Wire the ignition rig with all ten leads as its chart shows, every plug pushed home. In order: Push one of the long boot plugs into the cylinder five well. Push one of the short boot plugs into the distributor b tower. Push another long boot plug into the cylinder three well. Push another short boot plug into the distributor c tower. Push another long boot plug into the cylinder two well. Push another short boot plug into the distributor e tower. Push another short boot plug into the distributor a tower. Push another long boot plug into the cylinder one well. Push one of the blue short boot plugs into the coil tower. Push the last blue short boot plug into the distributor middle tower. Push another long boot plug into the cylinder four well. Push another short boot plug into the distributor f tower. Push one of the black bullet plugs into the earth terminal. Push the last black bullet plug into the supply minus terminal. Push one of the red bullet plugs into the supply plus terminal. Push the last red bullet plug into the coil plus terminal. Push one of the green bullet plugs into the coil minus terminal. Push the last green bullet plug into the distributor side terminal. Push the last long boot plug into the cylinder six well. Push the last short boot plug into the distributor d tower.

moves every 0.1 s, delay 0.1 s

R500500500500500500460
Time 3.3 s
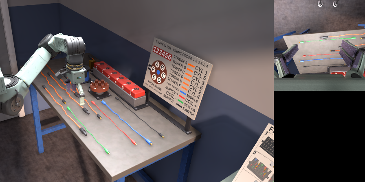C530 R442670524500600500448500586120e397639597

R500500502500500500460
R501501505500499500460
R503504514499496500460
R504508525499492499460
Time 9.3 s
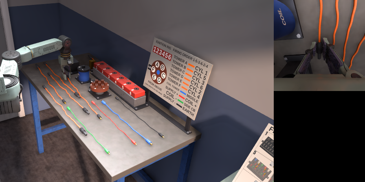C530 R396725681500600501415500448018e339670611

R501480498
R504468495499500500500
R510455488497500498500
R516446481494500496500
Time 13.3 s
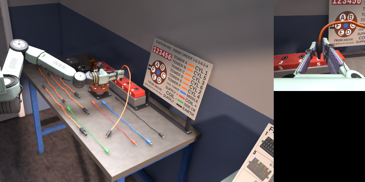C530 R488686623582501557557502418018e355657611

R521515514499488498500e540518505
R523511517500495499500
R518506515
R513502510
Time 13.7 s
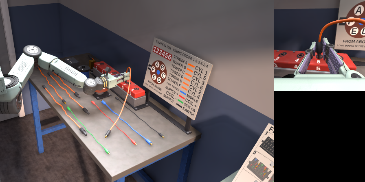C530 R496691629575501566566500425018e367663613

R508501505
R505500503
hold
hold
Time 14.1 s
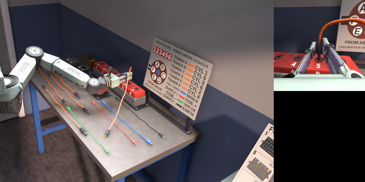C530 R499691631576501565565500424018e369663613

hold
hold
hold
R501502501
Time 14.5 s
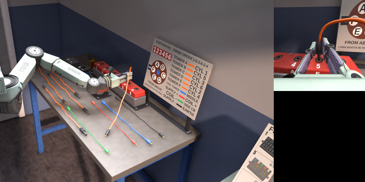C530 R499691631576501565565500424018e369663613

R501504501
R501506501
R500507501
R500507500
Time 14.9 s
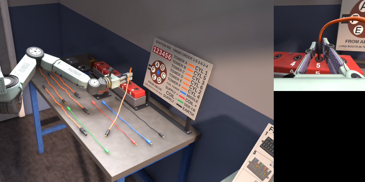C530 R499693631576501565565500424018e369665613

R500507500
hold
hold
hold
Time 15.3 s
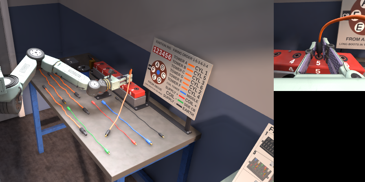C530 R499695631576500565565500424018e369666613

R500505500
R500511500
R500515500
R501516500
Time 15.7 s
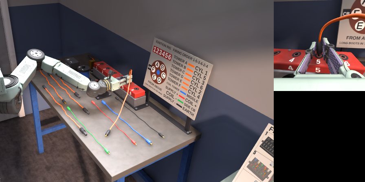C530 R499697631576499565565500424018e370669614

R501517501
R501521501
hold
hold
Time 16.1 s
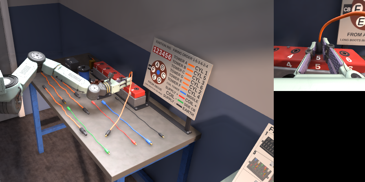C530 R499700631576498565565500424018e370672614

R501508500
R501503500
R501501500
R501499500
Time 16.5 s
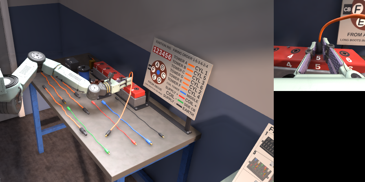C530 R499700631576500565565500424018e370671614

R500499500
hold
R500499500
hold
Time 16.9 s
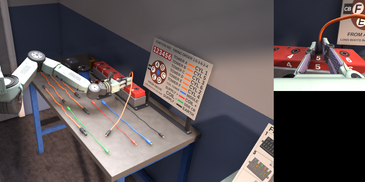C530 R499700631576500565565500424018e370670614

R500499500500500500510
R500499500500500500509
R500500500
hold
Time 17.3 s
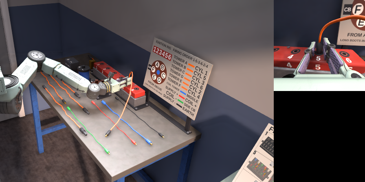C530 R499699631576500565565500424027e370670614

hold
hold
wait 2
R498498498
R495496496
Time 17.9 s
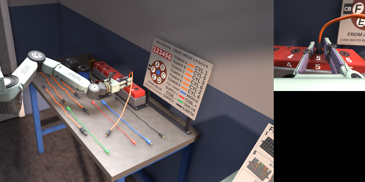C530 R499700631576500565565500424027e370670614

R488495490
R480495484499500501500e488489499
R472495475495499502500e482484499
R466494469490498503500e478481498
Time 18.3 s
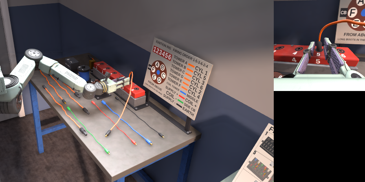C530 R491697624576503565566498424027e364666613

R468495468485497506500
R473496469482496508500
R478497467482495510500
R481499465483494512500
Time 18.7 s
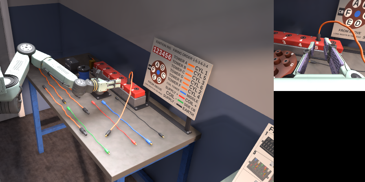C530 R479695610571526566570488430027e359657611

R484500463483493513500e516483495
R487501460483493514500e524499499
R489502455483492514500e534502499
R492504452482492514500
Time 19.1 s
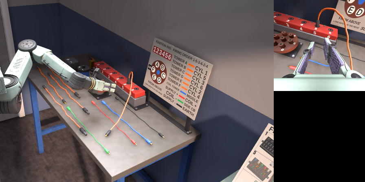C530 R473696594557553563579486440027e368654611

R496504449481493514500
R498504448480494514500e543496491
R500506446479494514500e542493488
R502507445479495513500e541497487
